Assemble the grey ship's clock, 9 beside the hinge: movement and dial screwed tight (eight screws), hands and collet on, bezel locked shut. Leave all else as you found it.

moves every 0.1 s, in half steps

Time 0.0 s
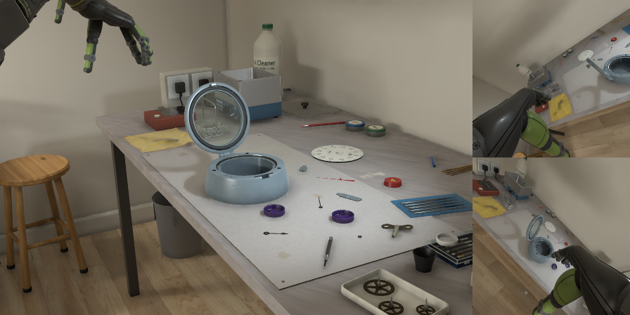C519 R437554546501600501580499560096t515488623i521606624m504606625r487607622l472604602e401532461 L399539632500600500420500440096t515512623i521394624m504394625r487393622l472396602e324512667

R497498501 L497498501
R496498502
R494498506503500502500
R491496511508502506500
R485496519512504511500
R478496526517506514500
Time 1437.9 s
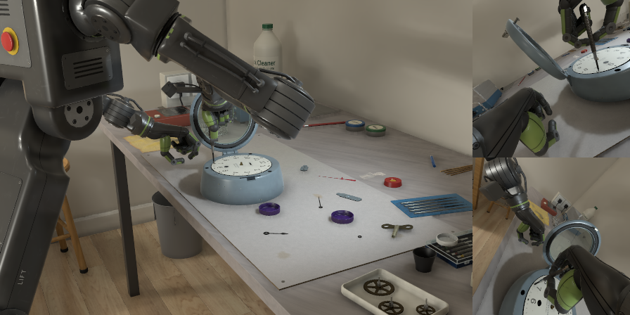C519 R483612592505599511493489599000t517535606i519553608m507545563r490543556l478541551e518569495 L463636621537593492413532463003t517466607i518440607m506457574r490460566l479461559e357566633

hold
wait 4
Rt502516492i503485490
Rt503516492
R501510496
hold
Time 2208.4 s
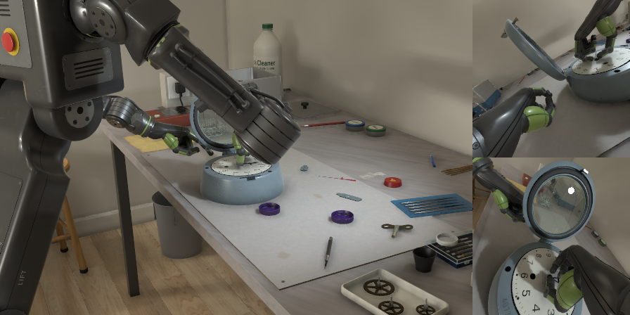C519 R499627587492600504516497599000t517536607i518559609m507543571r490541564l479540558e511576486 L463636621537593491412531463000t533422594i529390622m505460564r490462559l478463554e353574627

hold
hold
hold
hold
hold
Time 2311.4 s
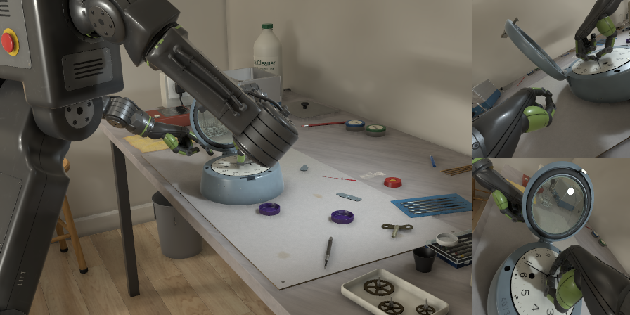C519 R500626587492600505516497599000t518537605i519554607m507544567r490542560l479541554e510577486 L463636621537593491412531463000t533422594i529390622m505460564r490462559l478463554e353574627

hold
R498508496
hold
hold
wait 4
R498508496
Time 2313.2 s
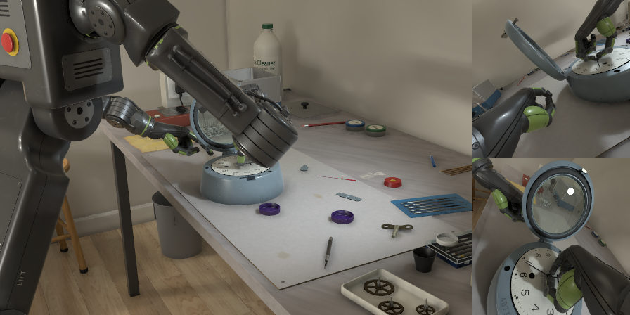C519 R500627587492600505516497599000t518536605i519554607m507544567r490542560l479541554e510577486 L463636621537593491412531463000t533422594i529390622m505460564r490462559l478463554e353574627

hold
hold
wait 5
R498512496
hold
hold
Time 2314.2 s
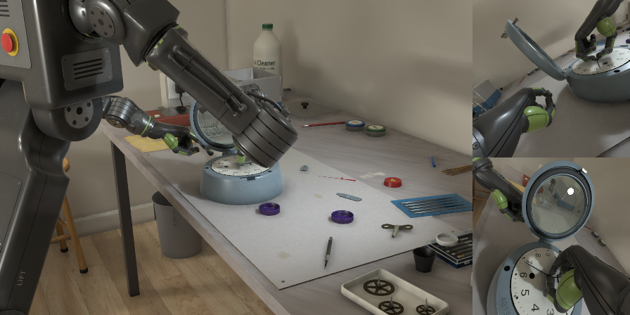C519 R500627587492600505516496599000t518536605i519554607m507544567r490542560l479541554e510577486 L463635621537593491412531463000t533422594i529390622m505460564r490462559l478463554e353574627

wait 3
R498510496t500503500
R499508497m500500499r500500499l500500499
R499506497
R499504497m500501499r500500498
R498502499m500501499l500500499
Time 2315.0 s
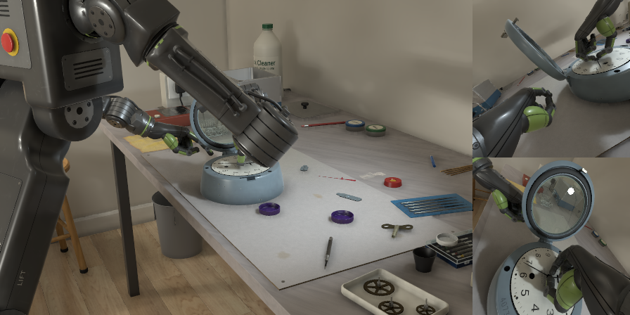C519 R500627588492600504516497599000t518536606i519554607m507544566r490542559l478541553e510577486 L463636621537593491412531463000t533422594i529390622m505460564r490462559l478463554e353574627

hold
R499502497
hold
hold
R498498499i500497498
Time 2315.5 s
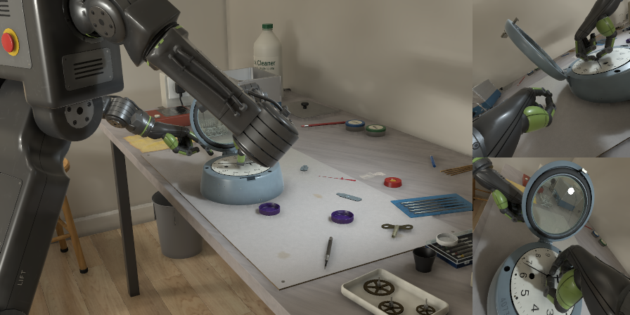C519 R500626588492600504516497599000t518536606i519554608m507545565r490542558l478541553e510577486 L463636621537593491412531463000t533422594i529390622m505460564r490462559l478463554e353574627

hold
Rr500500501
Rl501500501
hold
Rt500501499i500499499
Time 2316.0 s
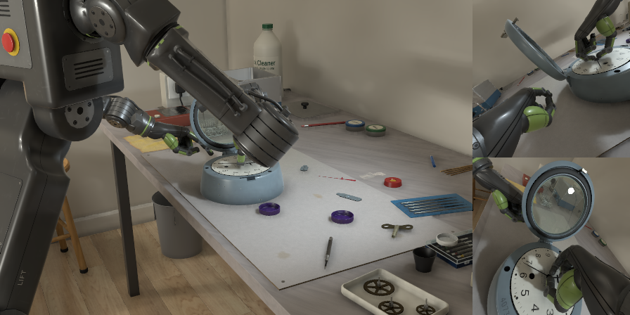C519 R500626588492600504516497599000t518536606i519554608m507545565r490542559l479541553e510577486 L463636621537593491412531463000t533422594i529390622m505460564r490462559l478463554e353574627

Rt501500500i500499500r500500499l499500499
Rt500498500i500502500
Rt500495502i499505500
Rt500493502i499509500m500500502r500500502l501500501
Rt500497500m500501503r500500503l501499504
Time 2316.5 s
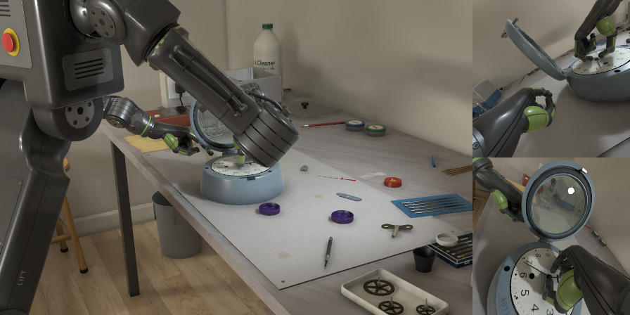C519 R500627588492600504516497599007t518531608i518561608m507545566r490542559l478541553e510577486 L463636621537593491412531463000t533422594i529390622m505460564r490462559l478463554e353574627

Rm500499506r500500504l500500503
Ri500501500m500499505r500500503l500500503
Rm500499505
R498500499r500500502l500500502
hold
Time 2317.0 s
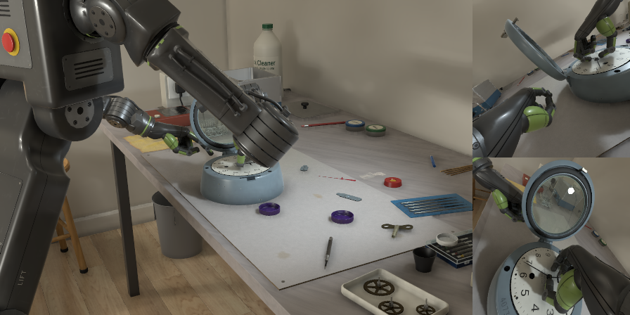C519 R500627587492600504516497599007t518531607i518563608m507544574r490541563l478540557e510577486 L463636621537593491412531463000t533422594i529390622m505460564r490462559l478463554e353574627

Rr500500502
hold
Rr500499502l501499502
hold
Rl501499501
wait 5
R500484500497502501500
R500468500494504501500
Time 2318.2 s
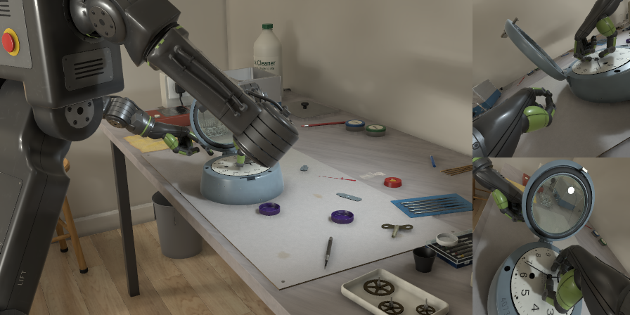C519 R500626587492600503516498599007t518531607i518563608m507544574r490540566l479539560e510577486 L463636621537593491412531463000t533422594i529390622m505460564r490462559l478463554e353574627

R504458501497516501500
R512458501499528502500
R523472501499534502500
R532490502502536501500
R538498504502536501500
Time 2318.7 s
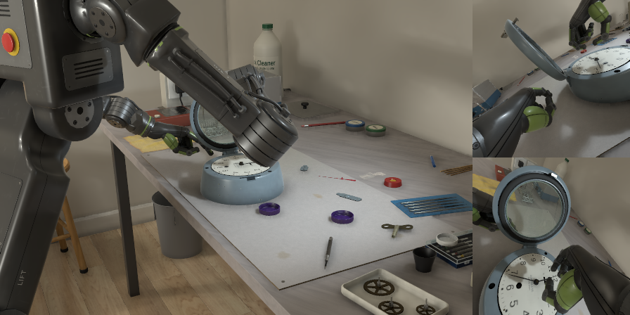C519 R505618588491599505540499592007t518531607i518563608m507544574r490540566l479539560e509578488 L463636621537593491412531463000t533422594i529390622m505460564r490462559l478463554e353574627

R541500503502538501500
R541500503502538501500
R539500502502538501500
R539500502501538503500
R539500502501536503500
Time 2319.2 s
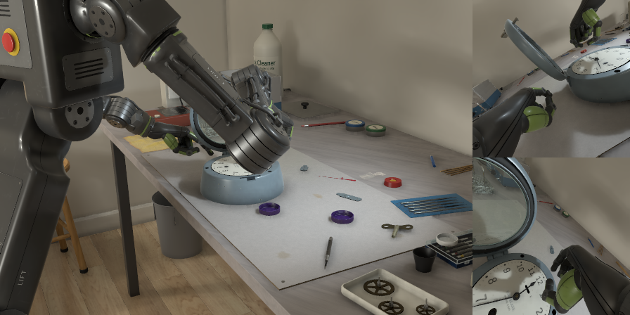C519 R516618589491599509570500572007t518531607i518563608m507544574r490540566l479539560e506582491 L463636621537593491412531463000t533422594i529390622m505460564r490462559l478463554e353574627

R538498504502536501500
R538498504503538499500
R538500504503538499500
R541500503503538499500
R541498503502538501500e494506530
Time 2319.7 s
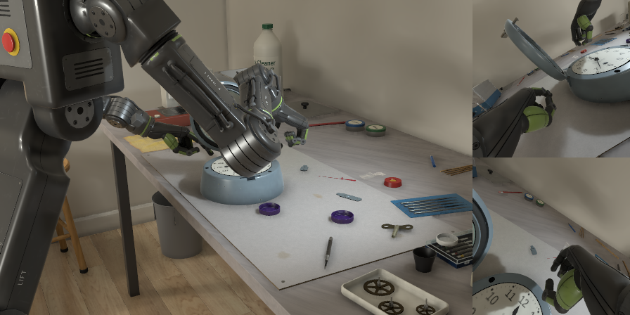C519 R528619591494599515590499543007t518531607i518563608m507544574r490540566l479539560e503586497 L463636621537593491412531463000t533422594i529390622m505460564r490462559l478463554e353574627

R538498504502538501500e496504531
R538500504503538499500
R538500504503538499500
R538498504503536499500
R541500503503536499500
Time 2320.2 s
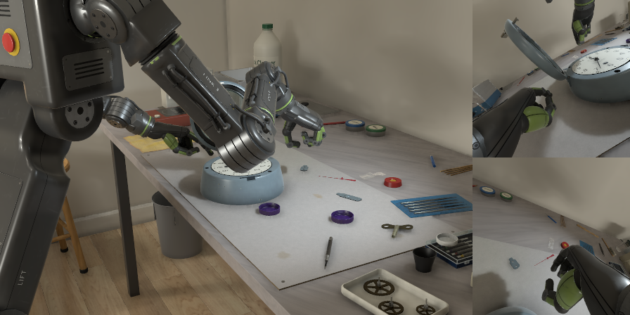C519 R539619592499598519600500508007t518531607i518563608m507544574r490540566l479539560e501587506 L463636621537593491412531463000t533422594i529390622m505460564r490462559l478463554e353574627

R542508502504538498500
R543518504507536497500
R550536504511536498500
R555550503515534496500
R555558503516532494500
